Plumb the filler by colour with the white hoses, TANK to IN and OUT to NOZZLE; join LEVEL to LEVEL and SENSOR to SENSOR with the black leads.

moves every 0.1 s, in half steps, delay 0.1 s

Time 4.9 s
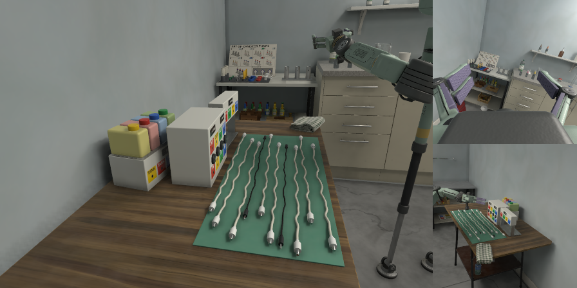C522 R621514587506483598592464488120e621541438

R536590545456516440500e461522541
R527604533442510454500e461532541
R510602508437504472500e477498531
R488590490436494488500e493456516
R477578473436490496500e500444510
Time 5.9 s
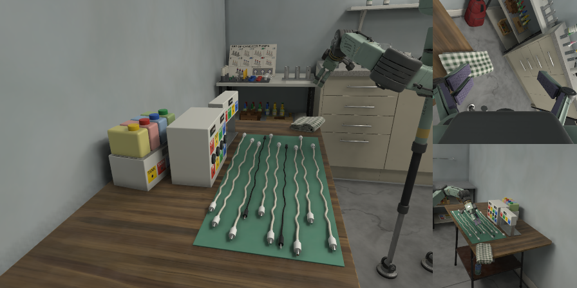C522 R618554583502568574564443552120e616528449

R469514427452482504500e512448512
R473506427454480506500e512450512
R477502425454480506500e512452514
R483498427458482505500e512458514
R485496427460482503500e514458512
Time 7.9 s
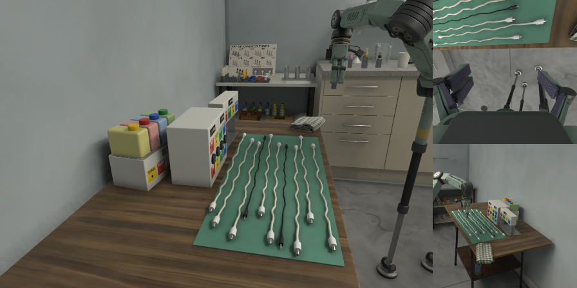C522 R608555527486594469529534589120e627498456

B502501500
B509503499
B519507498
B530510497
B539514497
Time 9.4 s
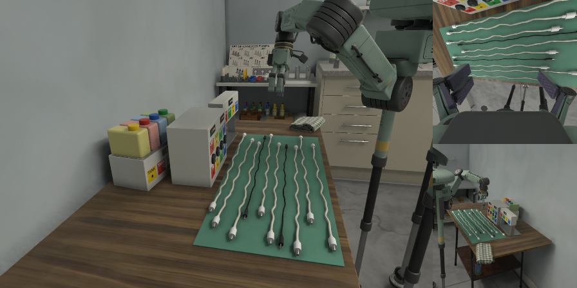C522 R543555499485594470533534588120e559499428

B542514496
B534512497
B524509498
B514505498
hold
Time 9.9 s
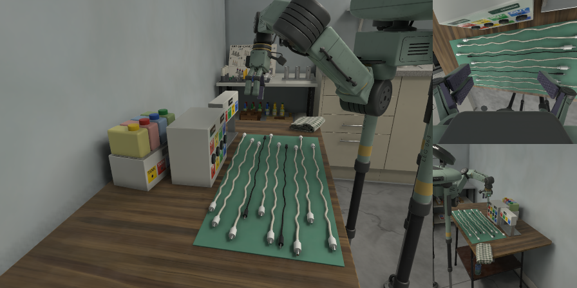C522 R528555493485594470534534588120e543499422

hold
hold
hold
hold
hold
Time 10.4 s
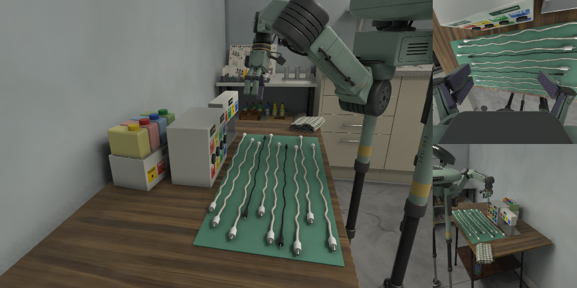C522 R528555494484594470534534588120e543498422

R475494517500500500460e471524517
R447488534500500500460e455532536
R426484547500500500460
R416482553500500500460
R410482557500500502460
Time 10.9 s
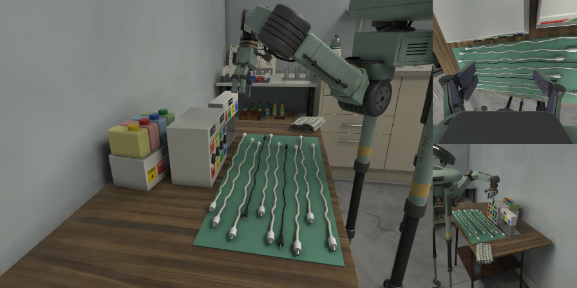C522 R516552501485594470534534588102e536503428

R406486557500500502460
R406492555500502502460e476506569
R406496553500502502460e478508571
R404500549500500502460e478514571
R402504549500500504460e479520575
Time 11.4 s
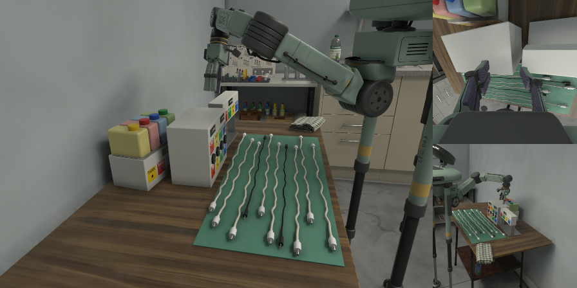C522 R491550516486594469535534588056e528505448

R400508549500500504460e481524579
R400510549500502502460e487526586
R403520541502502502467e489528586
R405534535e493532584
R415550523e494536570
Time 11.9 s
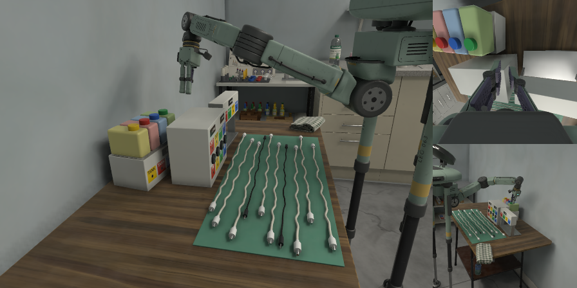C522 R465553528486594469534534588011e523512471

R434560512
R448568498
R460574489
R471578481
R477580479
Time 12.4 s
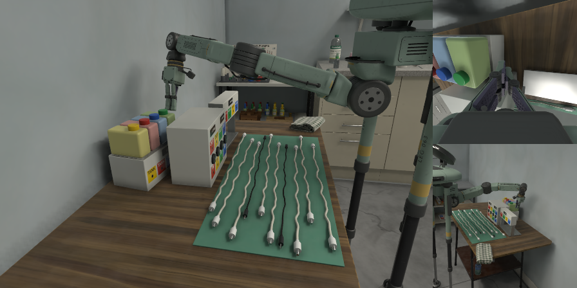C522 R449573528485594469534534588000e520525481

R481580477500500502500e487530478
R481578477e491528480
R483576479
R483570479
R485546475
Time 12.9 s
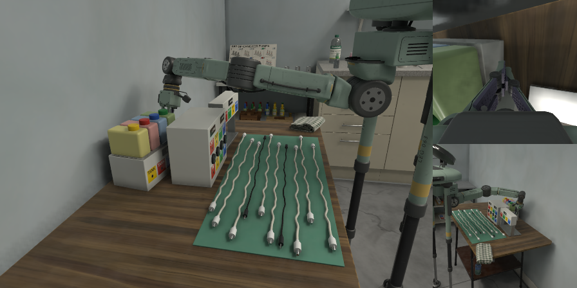C522 R445592523484594469534534587000e517533477

R489520478
R494502486
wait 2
R500500500
hold
R498500494
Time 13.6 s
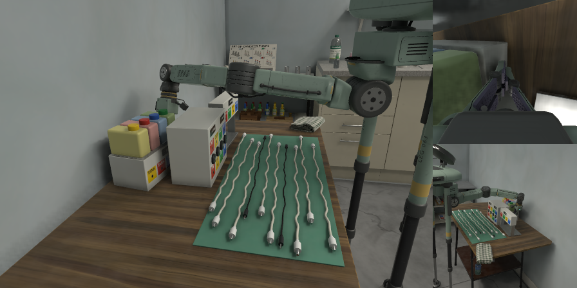C522 R443597519484594469534534587000e516536474

R494500486
R493500480
R495500476
R489500462
R486500443e499490464
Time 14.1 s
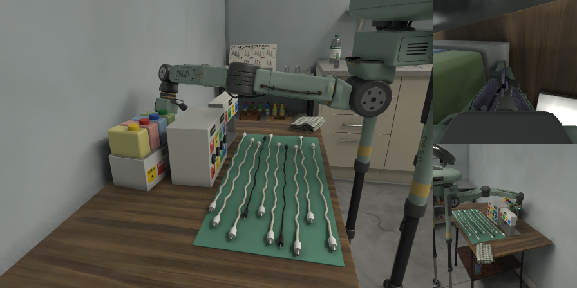C522 R442596517484594471535533588000e516536472

R481500427
R475502415
R469502403
R467502399
R471500405
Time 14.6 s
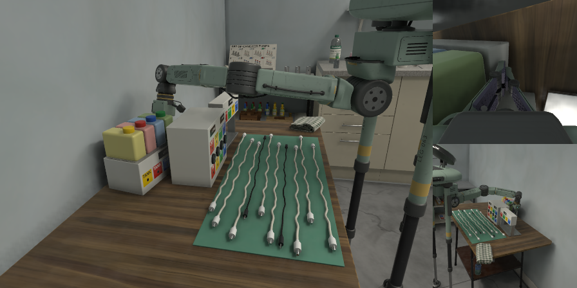C522 R441596509485595473536530588000e516535465

R477500421
R482500437
hold
hold
hold
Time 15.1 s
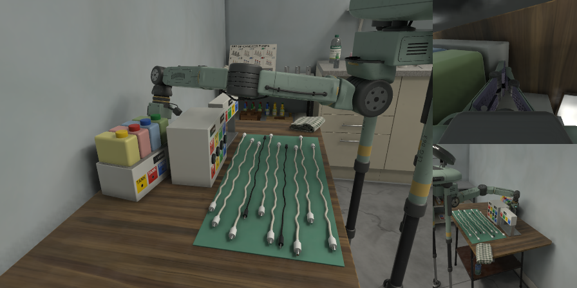C522 R439597502485595473536530588000e516535459

hold
hold
R487500462
hold
hold
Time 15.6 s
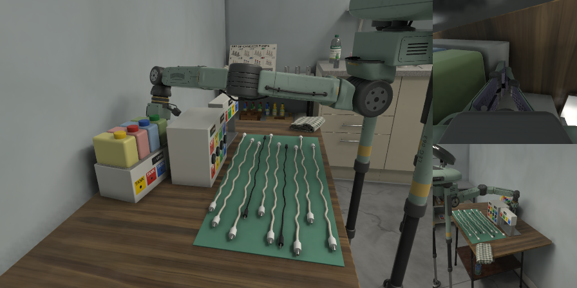C522 R438597500485595472536531588000e516535458

hold
hold
R482500453494496504500
R472500437496494506500
R463500421496492506500e503496474
R459500407494490506500
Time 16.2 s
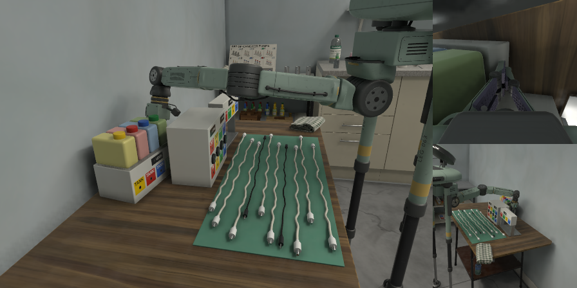C522 R437596499484595474535530589000e516535457

R456502396492490508500
R458502398492492508500
R465502403490492508500
R465500405490492508500
R465500403490490508500
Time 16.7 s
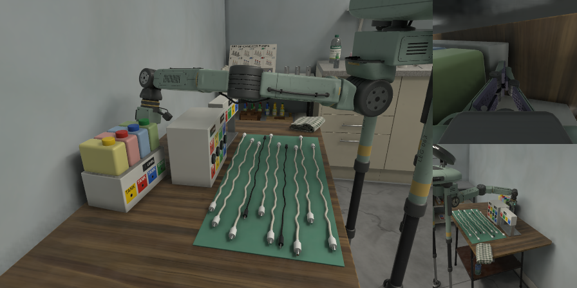C522 R430597487483595475529529591000e516536452

R465498401490490508500
R466498397490490508500
R469498399492492506500e505494476
R471498399490490506500e503496482
R469498399490490506500
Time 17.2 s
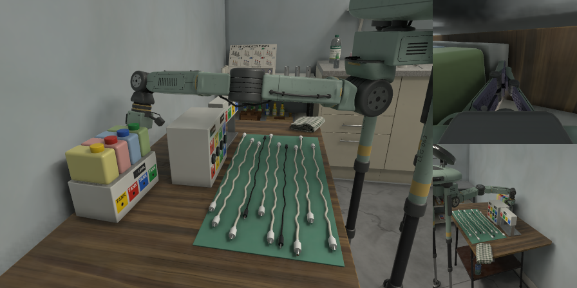C522 R425597476481595475525529592000e517536449

R471498401490490506500
R473498401
R500500502500500500510
R502500502500500500505
hold
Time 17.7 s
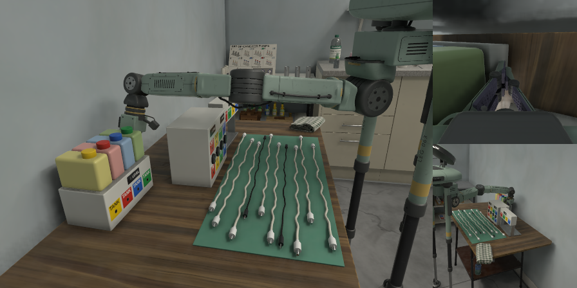C522 R422597469481595476522528593000e517538448

hold
R500500498
hold
R498500494
R496500488498500502500
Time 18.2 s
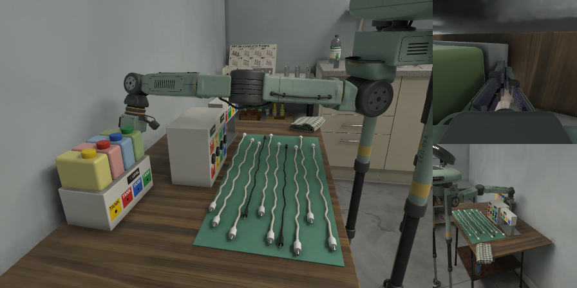C522 R422597469481595476522528593000e517538448

R495500482496500502500
R495500478
R493500474496500502500
R491500468
R489500462494500502500
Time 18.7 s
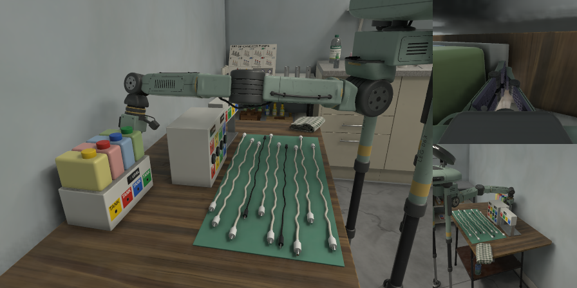C522 R422597469480595475523529593000e517538447

R488500456492498502500
R486500449
R486500445492500504500
R488500448
R490502450490500504500
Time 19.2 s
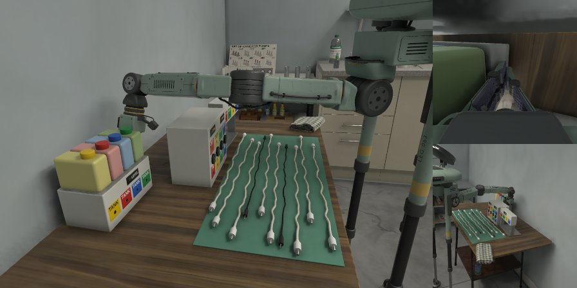C522 R422597468481595475522529593001e517538448

hold
hold
hold
hold
hold
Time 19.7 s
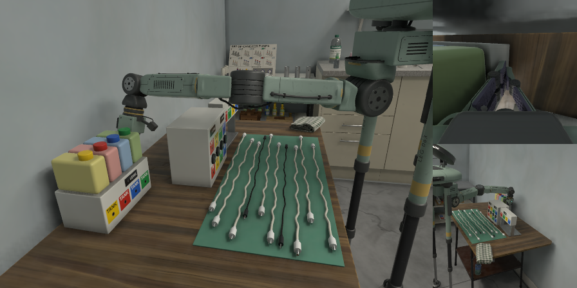C522 R421597466480594474522531593001e517538447

hold
hold
R500500496e500492504
R505494524e499488516
R514466545e501478516
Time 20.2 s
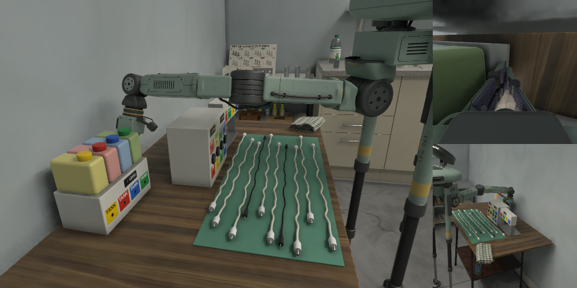C522 R421597465480594472521532592000e517538447

R520432555e503462518
R521408543e507452516
R521402533e509450516
R523402529502498500500e512450512
R529402531504494500500e516452509
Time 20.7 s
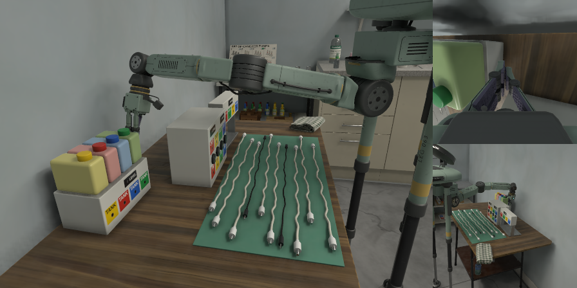C522 R426579476479593470521534592000e518528451

R541418527510484502500e516454491
R549434526516476505500
R553454518518472507500
R551474516520470507500
R550492512520468507500
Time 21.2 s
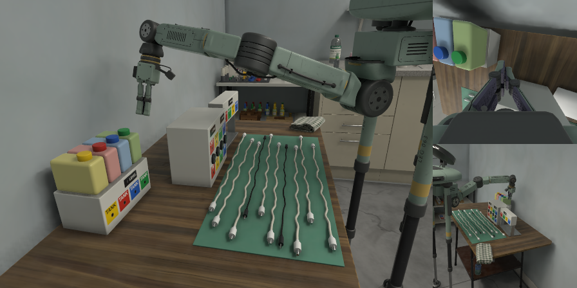C522 R437559483479595477505525597000e523516446

R550498510520468507500
R550500508520468507500e514508442
R548500508520468507500
R546502508520468505500
R546500508520470505500
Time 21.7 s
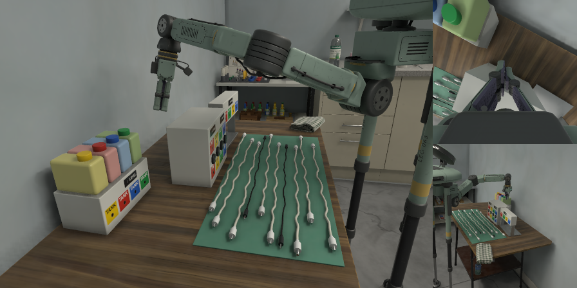C522 R452557486476596489473505596000e529515429

R548500510520470507500e518514453
R548500510520468507500e516524453
R546500508520468507500e516522457
R546498508520470507500e519510461
R546498508520470507500e523504463
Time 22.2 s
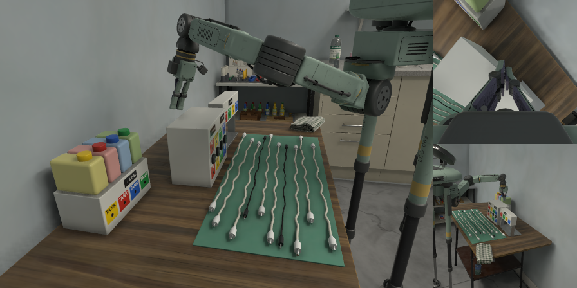C522 R463557489472596498449487585000e533518419

R546498510520470507500e523500467
R546500510518470507500
R548500510520468507500
R546500508520468507500
R546498508520470507500
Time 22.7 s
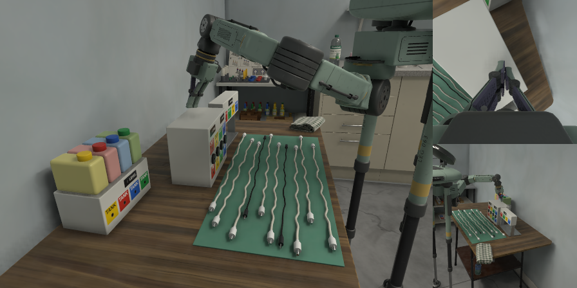C522 R477557491463593507428467561000e541519407

R546498508520470507500e525494477
R546500508520470507500
R546500508518470507500
R542498507518472505500
R532498505514478502500
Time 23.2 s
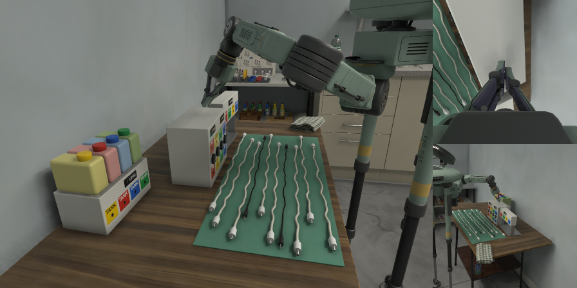C522 R488557493455588511419454535000e546518402

R520500503508486502500
R510502502
hold
R500500500
hold
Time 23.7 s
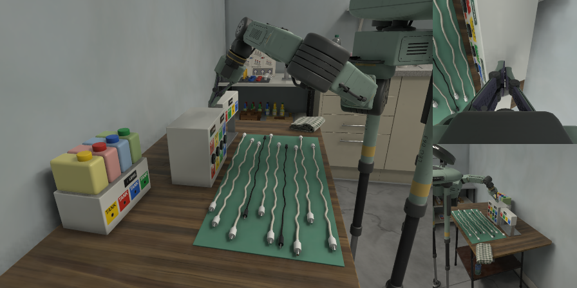C522 R493556494451587512416450522000e548517401

B499500499
B493504499
B482512500
B469521501
B458527501
B453531500
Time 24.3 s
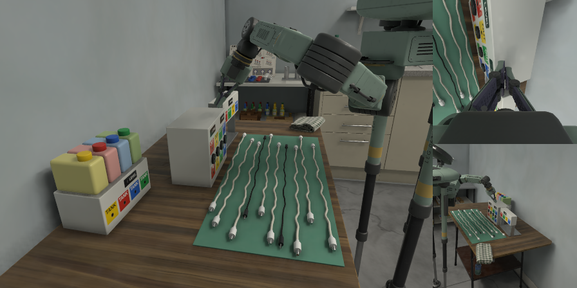C522 R503557489452587511416450522000e560517394

B453531500
B456529500
B463524501
B475517500
B487508500
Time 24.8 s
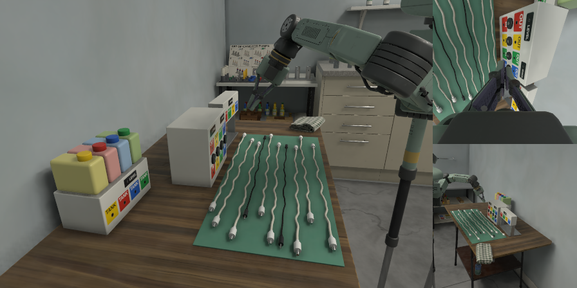C522 R526556476451587512416450522000e580517384

hold
hold
hold
hold
hold
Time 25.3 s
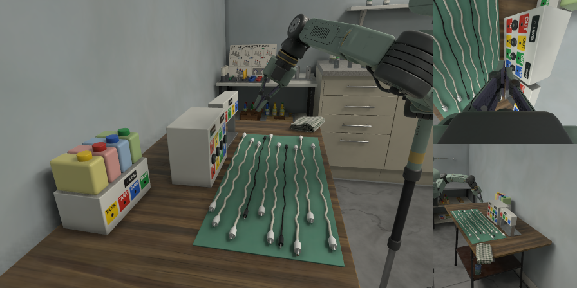C522 R529557475452587512416450522000e584517382

hold
R488524502
R474550505
R462572509
R456584508e476536507
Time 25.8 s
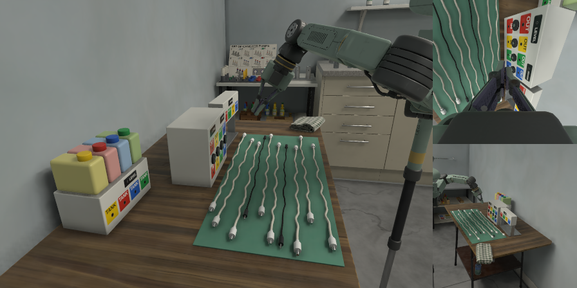C522 R526563476452587511416450522000e581522383

R454590508502500500500e476540509
R452590508e474546511
R454588510e474546513
R454586508e476546513
R460578509e477542515
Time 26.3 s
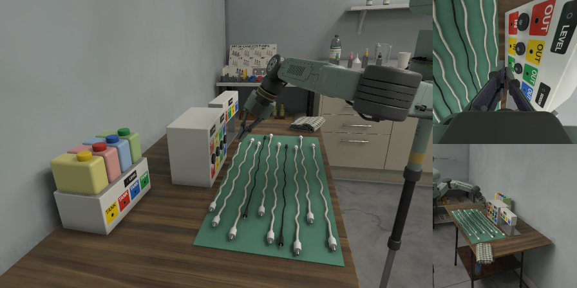C522 R514585478452587512416451522000e575531386

R464568507e482538513
R468558507e484536513
R472550505e486532514
R474548507e488528512
R476546505e490526510
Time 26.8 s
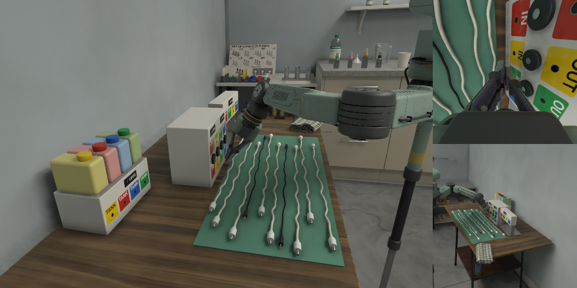C522 R504604480452587512416450522000e569543390

R480540505e490522512
R486530504
R494524502
R498520500
R498514500
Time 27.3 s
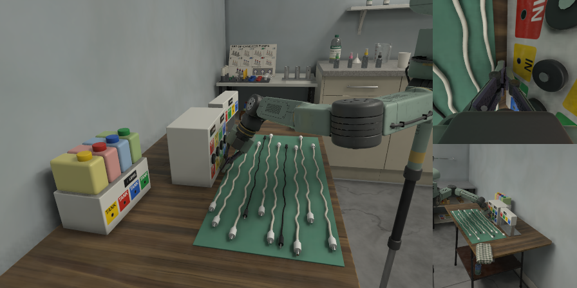C522 R500613481452587512416450522000e567547392

hold
R504506500
R512506496
R522504495
R528504493e511498484
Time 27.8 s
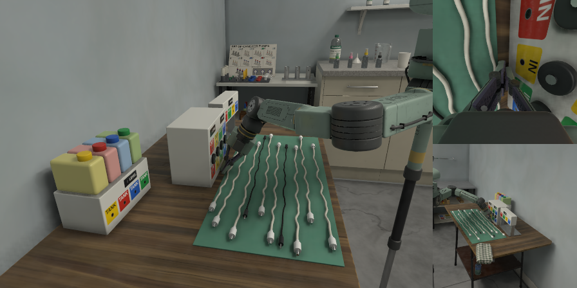C522 R501613481451586512417449521000e568548391

R524504495e506494492
hold
R510504498
hold
R514504498
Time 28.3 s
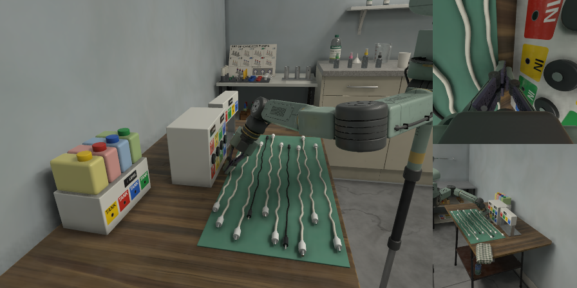C522 R503613480450586512417449521000e569547390

R536504491
R563504486500500496500e521494473
R577504481e527496467
R579504481
R581504481
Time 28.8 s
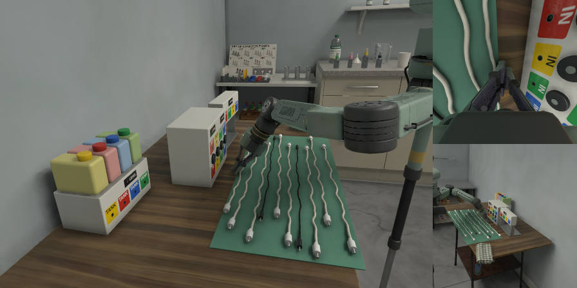C522 R514613477450586512417449521000e574547384

R583504481e537558461
R581504481e541588463
R577504483e541588471
R565494484e535570483
R548482488e524546491
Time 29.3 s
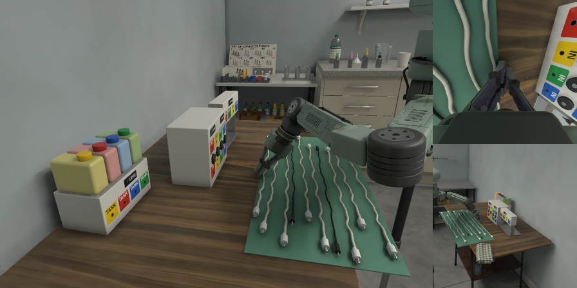C522 R534613472450586512417449521000e584565376

R526468493e508512498
R506462498e496492502
R500474502
hold
hold
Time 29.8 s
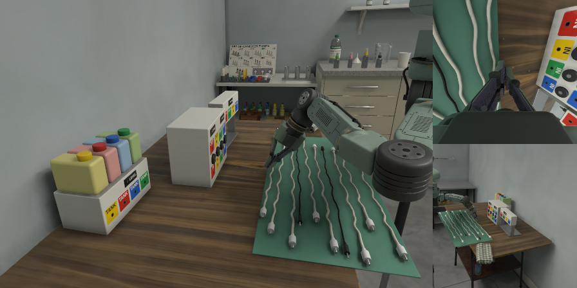C522 R538606472452587513416450521000e584566376

hold
hold
R505494476494498492526
R510486452487498484500
R514480434483498477500e515458482
R521476425481496471500e517452481
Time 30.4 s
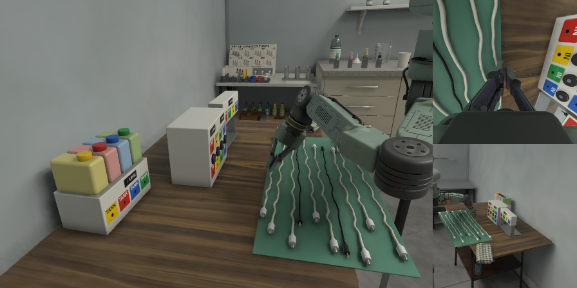C522 R539605466457590508413456522006e585563374

R525474419479496469500e519454481
R529474417477498469500e519452483
R531474417477496469500e525416481
R533474421479496471500e533386483
R528478435483496475500e528404491
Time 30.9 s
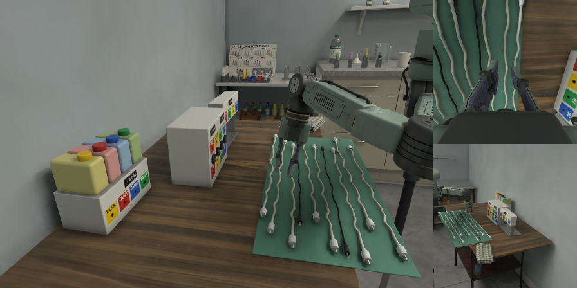C522 R546598445482598489404485525026e591548369

R518488457489498484500e518442499
R509494478e510470500
Re504488500
R500500500
hold
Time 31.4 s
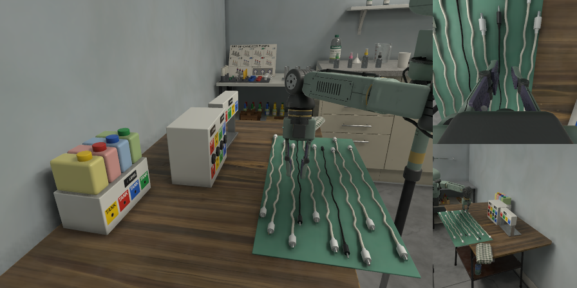C522 R551595435494598480403499524026e596533367

hold
hold
hold
R498500500
hold
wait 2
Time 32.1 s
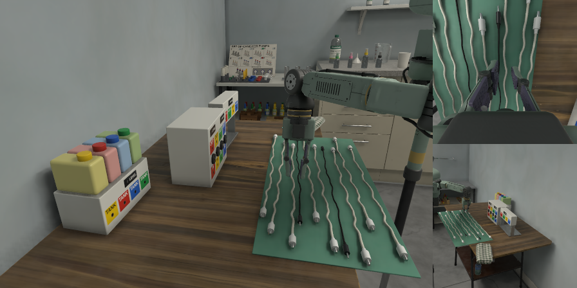C522 R550595435494598480403499524026e596533367

B504502500
B513509500
R498502500500500498500 B525518500
B535527500
R498502498 B542532501
B545534501
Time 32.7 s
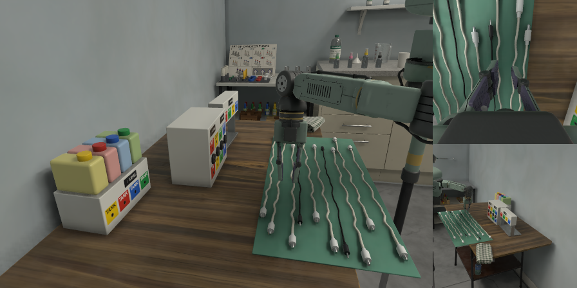C522 R542595428495598480403500524026e587533360

B541531501
B533525500
B522516500
B509507500
hold
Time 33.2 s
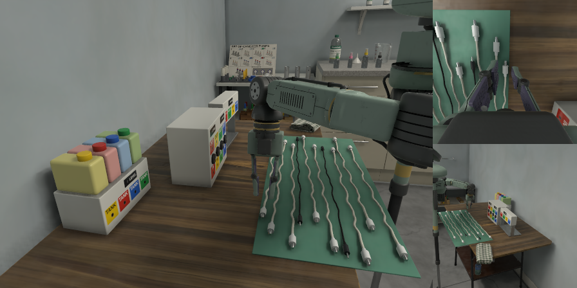C522 R523595410495598480403500524026e569533343

hold
hold
hold
hold
hold
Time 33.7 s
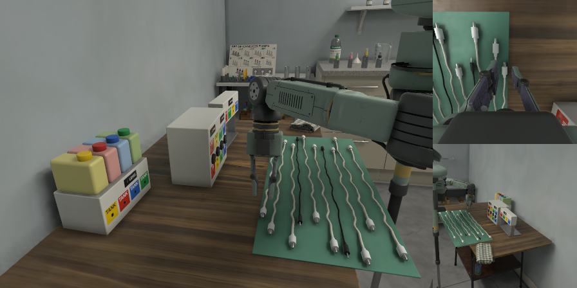C522 R524595410495598480403500524026e569533343

R503526516
R505552532
R505560538
R505558534
R505546520500502500500
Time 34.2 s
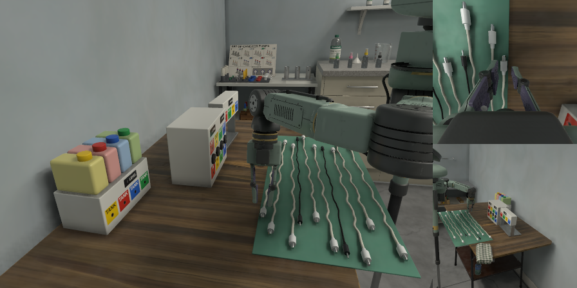C522 R524605417495598480403500524026e564538346

R502534508
R500518500
hold
hold
R500500500500500502474
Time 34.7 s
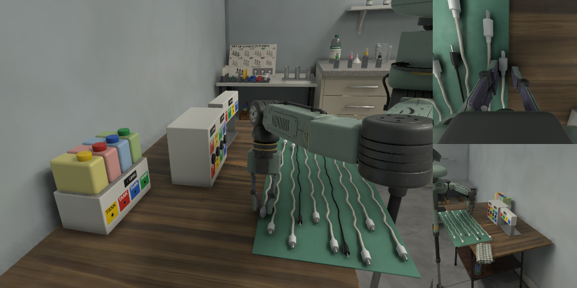C522 R525611418495598480403500525026e561542347

hold
R500500500500500500500
hold
hold
hold
